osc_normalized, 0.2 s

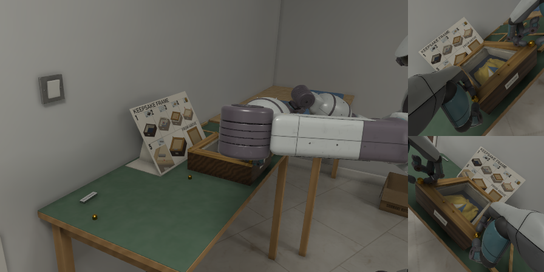R 671 -248 94, 0 1 -100, 95 31 1, 9, tips 24 37 133, 26 78 135, 9 55 80. L 659 2 91, 3 0 -100, -98 21 -3, 9, tips 24 -37 132, 27 -76 134, 9 -56 79. Base. Camera 200 1128 637, 48 -81 -34, -85 -52 3

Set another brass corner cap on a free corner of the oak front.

[-0.001, 0.000, 0.061, 0.000, 0.000, 0.000, 0.85, 0.000, 0.000, 0.000, 0.000, 0.000, 0.000, 0.000, 0.001, 0.021, -0.002, 0.000, 0.071, 0.000, 0.000, 0.000, 0.87, 0.000, -0.021, -0.001, 0.000, 0.000, 0.000, 0.000, 0.000, 0.000, 0.000, 0.000, 0.000]
